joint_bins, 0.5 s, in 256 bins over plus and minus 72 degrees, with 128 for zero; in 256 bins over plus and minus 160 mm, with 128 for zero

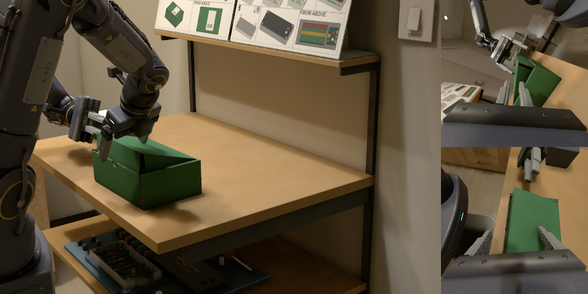R joints -23 22 -5 112 24 44 78, 392 0 891, 0 57 -82, 97 19 13, 100. L joints 23 38 -7 105 60 91 -42, 418 164 894, 5 -100 -1, -32 -1 -95, 19. Torso joints 394. Base. Camera -160 -1176 1287, 54 79 -30, 82 -57 -3

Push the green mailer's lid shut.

130 131 129 132 131 122 125 231 146 121 118 118 127 144 122 58 128 128 128 128
